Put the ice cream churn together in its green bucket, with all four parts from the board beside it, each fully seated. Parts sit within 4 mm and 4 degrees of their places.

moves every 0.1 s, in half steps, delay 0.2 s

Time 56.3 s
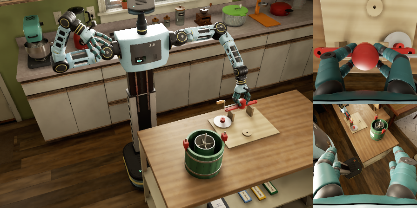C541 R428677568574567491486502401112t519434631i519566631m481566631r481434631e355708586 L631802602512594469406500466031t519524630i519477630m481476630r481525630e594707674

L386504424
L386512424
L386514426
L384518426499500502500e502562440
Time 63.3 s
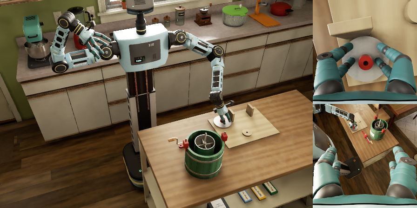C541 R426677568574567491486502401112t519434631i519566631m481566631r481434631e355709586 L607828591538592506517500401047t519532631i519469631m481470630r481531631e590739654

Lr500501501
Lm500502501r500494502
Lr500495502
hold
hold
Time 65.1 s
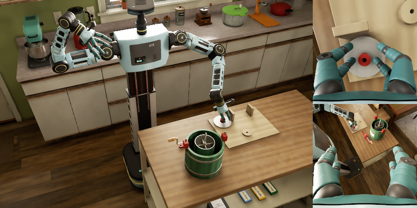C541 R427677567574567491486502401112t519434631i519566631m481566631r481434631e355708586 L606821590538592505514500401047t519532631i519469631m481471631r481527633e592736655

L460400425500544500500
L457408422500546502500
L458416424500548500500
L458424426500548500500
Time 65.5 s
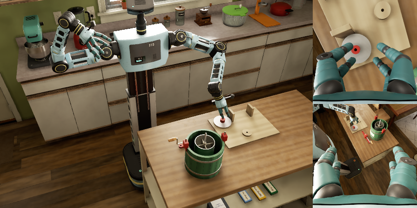C541 R427677567574567491486502401112t519434631i519566631m481566631r481434631e355708586 L601804580538592497493500400047t519532631i519469631m481471631r481527633e593732654

L461428427500548500500
L460432425500548500500
L461436427500548500500e495494450
L461440427499548502500
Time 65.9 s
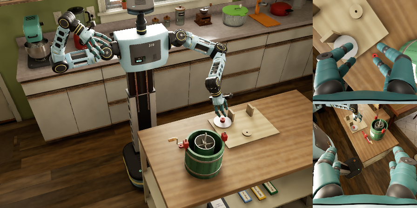C541 R427677567574567491486502401112t519434631i519566631m481566631r481434631e355708586 L593790566535593487465500406047t519532631i519469631m481471631r481527633e593732647

L461442427499548502500
L461442427499548502500
L460444425498548500500
L460444425498548500500
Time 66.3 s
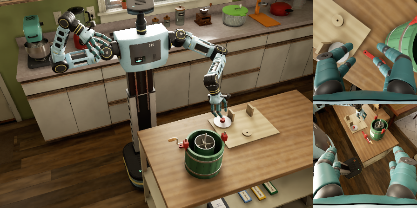C541 R427677567574567491486502401112t519434631i519566631m481566631r481434631e355708586 L586780553530593478440500420047t519532631i519469631m481471631r481527633e592731639

L459446421498548500500
L457446420498546500500
L456446416498546500500
L453448410498548500500
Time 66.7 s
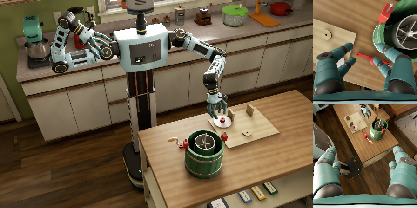C541 R427677567574567491486502401112t519434631i519566631m481566631r481434631e355709586 L579770539521593470420499440047t519532631i519469631m481471631r481527633e589730628

L449448405498548500500
L445454398498546500500
L443460394498544500500
L446478402498536499500
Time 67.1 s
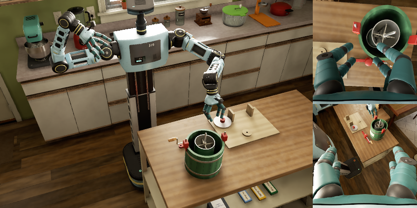C541 R427677567574567491486502401112t519434631i519566631m481566631r481434631e355709586 L572763525513593466408499462047t519532631i519469631m481471631r481527633e583726615

L453496414498530499500
L468516442496520499500
L482526467496514501500
L495524489
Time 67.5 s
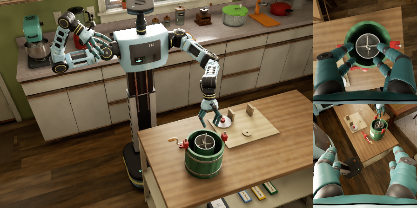C541 R427677567574567491486502401112t519434631i519566631m481566631r481434631e355709586 L562757506503593465401499488047t519532631i519469631m481471631r481527633e570721600

hold
hold
hold
hold
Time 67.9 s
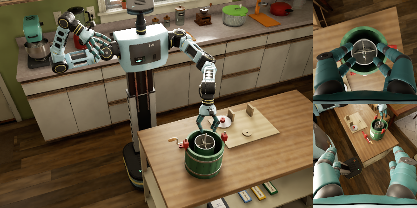C541 R427677567574567491486502401112t519434631i519566631m481566631r481434631e355708586 L559761501501593463400498494047t519532631i519469631m481471631r481527633e566721597

hold
hold
L503498505
L506500507
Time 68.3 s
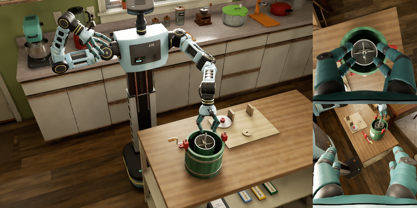C541 R427677567574567491486502401112t519434631i519566631m481566631r481434631e355709586 L559761501501593463400498494047t519532631i519469631m481471631r481527633e566721597

hold
hold
hold
L508502517500496500500m500497500r500504498
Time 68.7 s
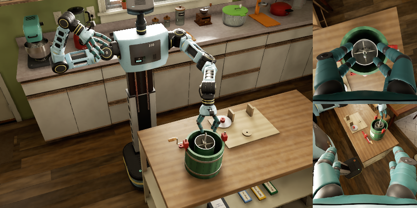C541 R427677567574567491486502401112t519434631i519566631m481566631r481434631e355709586 L560761501501593463400498494047t519532631i519469631m481471631r481527633e567721597

L516506535500492500500
L530512561500484500500
L542516583500476500500m500499500
L552524599502466501500r500501500
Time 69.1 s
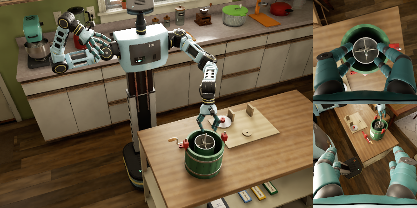C541 R427677567574567491486502401112t519434631i519566631m481566631r481434631e355709586 L561762503502593463400499492047t519532631i519469631m481470631r481529632e569722599

L556528608502458501500
L554530609502454501500
L551530603502452501500
L547530598505452503500
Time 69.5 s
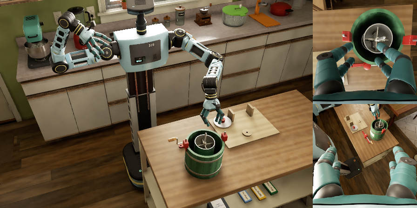C541 R427677567574567491486502401112t519434631i519566631m481566631r481434631e355709586 L570766520509593464404498471047t519532631i519469631m481469631r481531631e581727612

L546530592505452503500
L545530588504452501500
L545530586502452501500
L544530584502452501500
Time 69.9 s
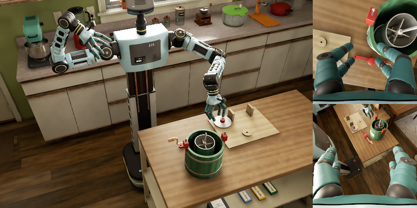C541 R427677567574567491486502401112t519434631i519566631m481566631r481434631e355709586 L578771537518593469416498445047t519532631i519469631m481469631r481531631e588729626

L542532583502452501500
L541532581502452501500
L541534579502452501500
L541536579502452501500
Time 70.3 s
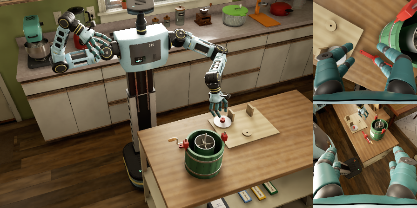C541 R427677567574567491486502401112t519434631i519566631m481566631r481434631e355709586 L585776549524594475432498426047t519532631i519469631m481469631r481531631e592729637

L541540579504452501500
L541542579504454501500
L541546579502454501500
L541552581502454500500
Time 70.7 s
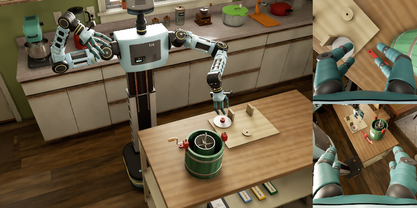C541 R427677567574567491486502401112t519434631i519566631m481566631r481434631e355709586 L593783564530594485459498409047t519532631i519469631m481469631r481531631e594728646

L541558581502452500500
L542570583502452500500
L541580579502454501500
L535590570502458501500
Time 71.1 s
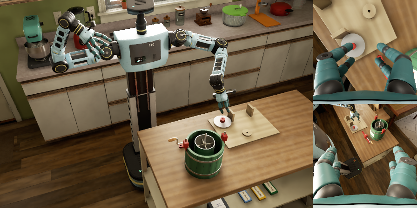C541 R427677567574567491486502401112t519434631i519566631m481566631r481434631e355709586 L599791576532594493483499402047t519532631i519469631m481469631r481531631e595726654

L527592555502464501500
L516580535500474500500
L509560521500482500500
L502536510
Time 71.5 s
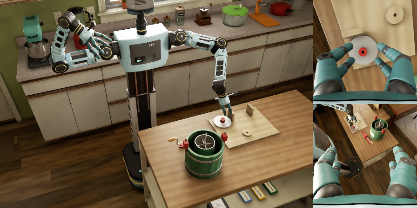C541 R427677567574567491486502401112t519434631i519566631m481566631r481434631e355709586 L606808589532595504511500401047t519532631i519469631m481469631r481531631e595727658

hold
hold
hold
hold
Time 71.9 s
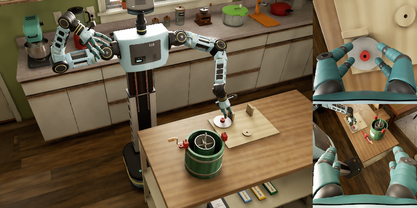C541 R427677567574567491486502401112t519434631i519566631m481566631r481434631e355709586 L607814591531595506516500401047t519532631i519469631m481469631r481531631e594730657

hold
hold
L498498499
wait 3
L499514502
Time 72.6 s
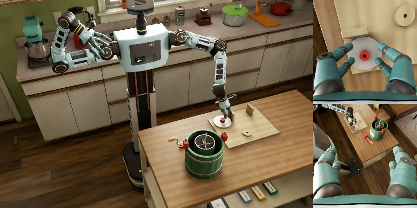C541 R427677567574567491486502401112t519434631i519566631m481566631r481434631e355709586 L607814590532595505516500401047t519532631i519469631m481469631r481531631e594730657

L499532502
L499548502
L499556502
L499552502
L499542502
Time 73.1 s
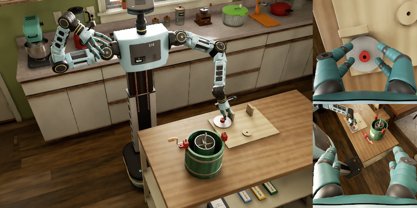C541 R427677567574567491486502401112t519434631i519566631m481566631r481434631e355709586 L607819590531595506516500401047t519532631i519469631m481469631r481531631e593733656

L499526502
hold
hold
hold
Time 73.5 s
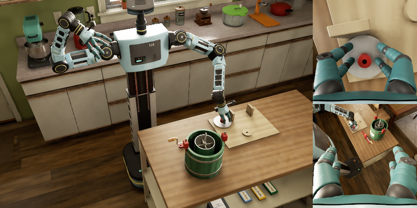C541 R427677567574567491486502401112t519434631i519566631m481566631r481434631e355709586 L607826590531595506516501401047t519532631i519469631m481469631r481531631e592737654

hold
L500500502m500508501r500492501
Lm500507501r500493501
Lm500507501r500493501
Lm500508500r500492500
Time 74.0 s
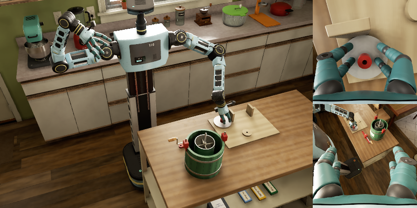C541 R427677567574567491486502401112t519434631i519566631m481566631r481434631e355709586 L607827590532595505516500401047t519532631i519469631m481472632r481528632e591737654

Lm500509499r500491499
Lm500509499r500491499
Lm500509499r500491499
Lm500509499r500491499
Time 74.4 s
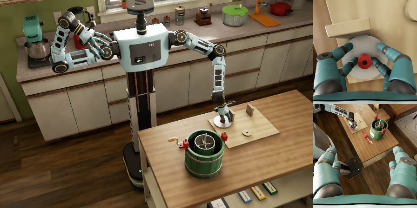C541 R427677567574567491486502401112t519434631i519566631m481566631r481434631e355709586 L607827590532595505516500401047t519532631i519469631m481479632r481522632e591737654

hold
Lm500509498r500491498
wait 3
L499486502
L499470502
L497448497500504500500
L494430491500510500500
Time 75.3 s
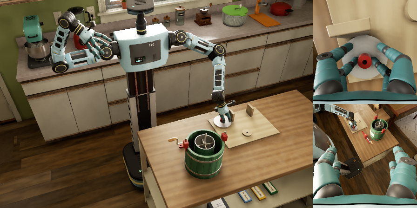C541 R427677567574567491486502401112t519434631i519566631m481566631r481434631e355709586 L607826590532595505516500401047t519532631i519469631m481479633r481521633e592737654

L484412475500520500500
L476402458500528500500
L468400442500536500500
L462402433500542500500
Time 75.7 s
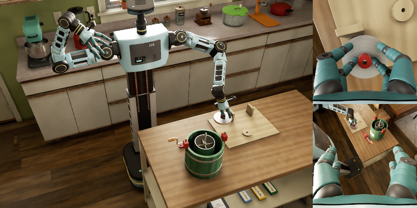C541 R427677567574567491486502401112t519434631i519566631m481566631r481434631e355709586 L605814588532595503509500400047t519532631i519469631m481479633r481521633e593732656

L459408427500544500500
L461416429500544500500
L461424431500544500500
L461430431500546500500
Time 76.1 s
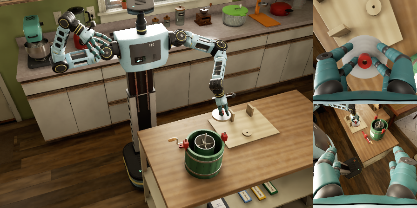C541 R427677567574567491486502401112t519434631i519566631m481566631r481434631e355709586 L599798576532595495484500401047t519532631i519469631m481479633r481521633e594729653

L461434431500546500500
L462438433500546500500
L462440435498546500500
L462442435498546500500
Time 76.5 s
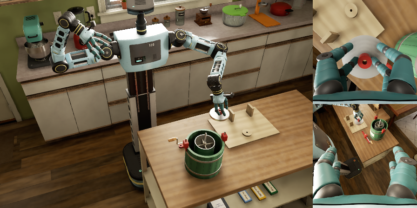C541 R427677567574567491486502401112t519434631i519566631m481566631r481434631e355709586 L592786563529595487458501409047t519532631i519469631m481479633r481521633e594730646

L464442432498546500500
L462444433498546500500
L461446431500544500500
L461446431500544498500
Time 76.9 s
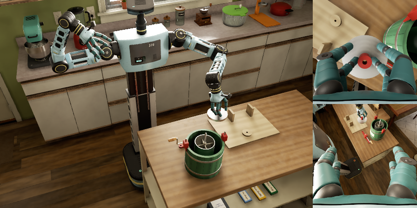C541 R427677567574567491486502401112t519434631i519566631m481566631r481434631e355709586 L586777553525595480438500422047t519532631i519469631m481479633r481521633e592730638

L461448429498546499500
L461448427498546500500
L458448424498546500500
L457448420498544500500
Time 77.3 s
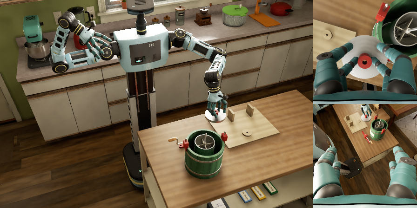C541 R427677567574567491486502401112t519434631i519566631m481566631r481434631e355709586 L579767539518595474417501444047t519532631i519469631m481479633r481521633e589728627

L453448414498546499500
L450450409498544500500
L447456404498544500500
L446464402498540499500
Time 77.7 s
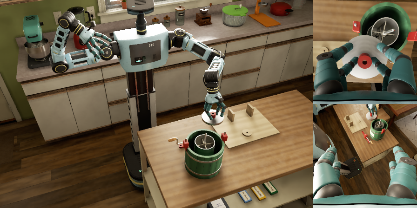C541 R427677567574567491486502401112t519434631i519566631m481566631r481434631e355709586 L571759524510595470405500468047t519532631i519469631m481479633r481521633e583725615

L448480409498534499500
L455496422498528499500
L471514447498520499500
L485524473498512499500
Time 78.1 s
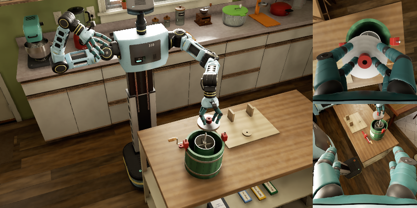C541 R427677567574567491486502401112t519434631i519566631m481566631r481434631e355709586 L562754507503595469400500491047t519532631i519469631m481479633r481521633e571719600

L496522491
L500512500498502500500
L503504503
hold
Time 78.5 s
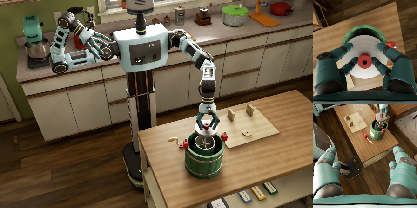C541 R427677567574567491486502401112t519434631i519566631m481566631r481434631e355709586 L559757501501595468400501499047t519532631i519469631m481479633r481521633e564717595

hold
hold
hold
hold
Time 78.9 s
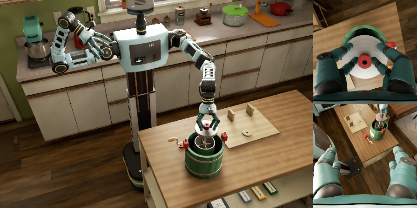C541 R427677567574567491486502401112t519434631i519566631m481566631r481434631e355709586 L559758501501595468400501499047t519532631i519469631m481479633r481521633e564717595

L502498508
hold
hold
hold
L503508503
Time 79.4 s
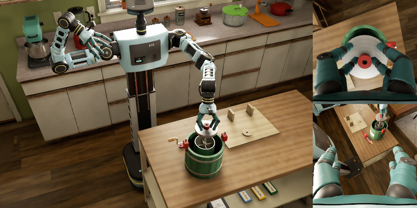C541 R427677567574567491486502401112t519434631i519566631m481566631r481434631e355709586 L559758501501595468400501499047t519532631i519469631m481479633r481521633e564718595

L502520501502500500500
L502530501
L502532500502500501500
L502534501
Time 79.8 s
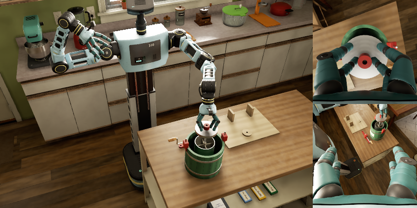C541 R427677567574567491486502401112t519434631i519566631m481566631r481434631e355709586 L559759501501595468400501499047t519532631i519469631m481479633r481521633e564718595

L503536503
L501544504
L501552504
L501558504
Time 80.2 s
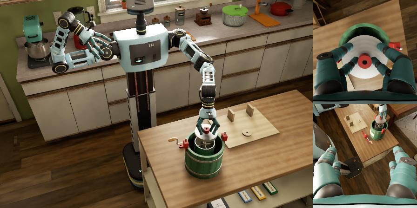C541 R427677567574567491486502401112t519434631i519566631m481566631r481434631e355709586 L559765501500595469400500499047t519532631i519469631m481479633r481521633e562720594

L499560504
L499552504
L499544504
L501534504
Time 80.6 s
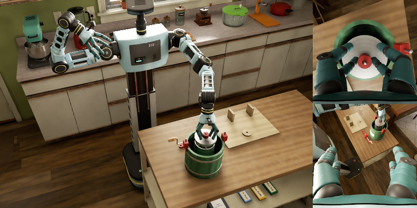C541 R427677567574567491486502401112t519434631i519566631m481566631r481434631e355709586 L559775501500595469400500499047t519532631i519469631m481479633r481521633e561724595

L501526504
L501516504
hold
hold
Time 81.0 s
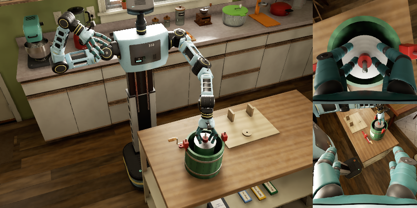C541 R427677567574567491486502401112t519434631i519566631m481566631r481434631e355709586 L559782501500595469400500499047t519532631i519469631m481479633r481521633e559726595

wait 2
Lm500505499r500496499
Lm500499500r500501500
L501498504t500502500i500498500m500498500r500502500
L501496504t500505500i500495500m500496500r500504500
Lt500510500i500490500m500485498r500515498
L501492504t500506500i500494500m500482498r500517498
